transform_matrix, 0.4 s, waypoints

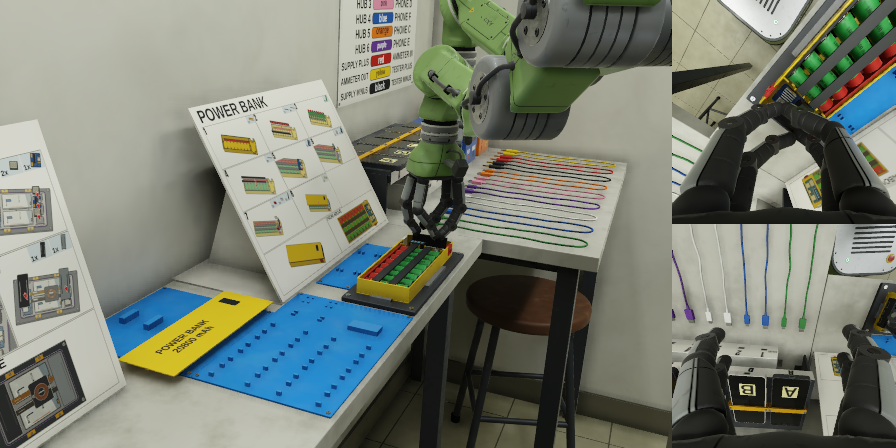R 326 -510 147, 0 -1 -100, 0 100 -1, 126, tips 18 -74 147, 18 74 147, -18 74 147, -18 -75 146. L 317 -290 49, 0 -1 -100, 82 57 0, 0, tips 18 3 146, 18 -8 147, -18 7 140, -18 20 150. Base. Camera 129 828 420, 29 -90 -31, -95 -31 3
right matrix: -1.000 0.005 0.001 0.326 0.005 1.000 -0.007 -0.510 -0.001 -0.007 -1.000 0.147; gripper: 0.126; thumb: 0.018 -0.074 0.147; index: 0.018 0.074 0.147; middle: -0.018 0.074 0.147; ring: -0.018 -0.075 0.146
left matrix: -0.573 0.819 0.002 0.317 0.819 0.573 -0.008 -0.290 -0.008 -0.003 -1.000 0.049; gripper: 0.000; thumb: 0.018 0.003 0.146; index: 0.018 -0.008 0.147; middle: -0.018 0.007 0.140; ring: -0.018 0.020 0.150
base: 0.000 0.000 0.000

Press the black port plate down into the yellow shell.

right matrix: -1.000 0.005 -0.001 0.328 0.005 1.000 -0.003 -0.514 0.001 -0.003 -1.000 0.144; ring: -0.018 -0.074 0.146
left matrix: 0.043 0.999 -0.005 0.320 0.998 -0.044 -0.045 -0.311 -0.045 -0.003 -0.999 0.049; thumb: 0.018 0.001 0.145; index: 0.018 -0.002 0.145; middle: -0.018 -0.002 0.145; ring: -0.018 0.000 0.144
base: 0.000 -0.001 -0.004
